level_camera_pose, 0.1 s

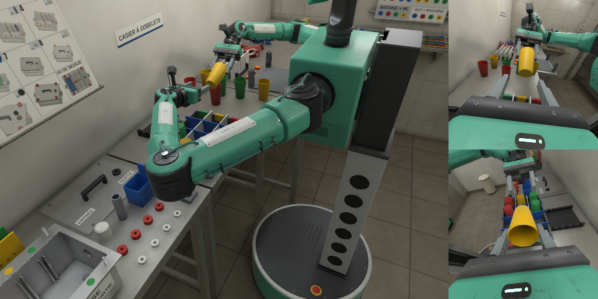R -37 526 1207, -36 51 -78, -90 1 43, 59. L -117 524 1064, 44 18 88, 90 -1 -44, 64. Base. Camera 1618, -2 61 79, 100 4 0
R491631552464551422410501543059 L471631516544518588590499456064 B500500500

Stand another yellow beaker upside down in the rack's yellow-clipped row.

R489630548460536415410501543049 L472628517544504590590499456064
